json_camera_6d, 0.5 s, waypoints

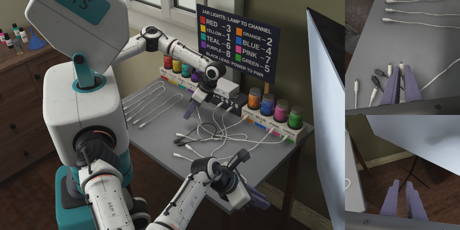R 260 250 1012, 69 44 58, 27 59 -76, 17. L 63 -1 1488, -39 63 67, 40 -54 74, 11. Base. Camera 1801, -9 -78 -62
{"right": {"position": [0.260, 0.250, 1.012], "rotation": [0.677, -0.678, -0.286, 0.266, 0.587, -0.764], "gripper": 0.017}, "left": {"position": [0.063, -0.001, 1.488], "rotation": [-0.830, -0.556, 0.045, 0.401, -0.539, 0.740], "gripper": 0.011}, "base": [0.000, 0.000, 0.000]}

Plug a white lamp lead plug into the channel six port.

{"right": {"position": [0.260, 0.250, 1.012], "rotation": [0.677, -0.678, -0.286, 0.266, 0.587, -0.764], "gripper": 0.017}, "left": {"position": [0.130, -0.054, 1.500], "rotation": [-0.246, -0.825, 0.508, 0.967, -0.247, 0.067], "gripper": 0.000}, "base": [0.000, 0.000, 0.000]}
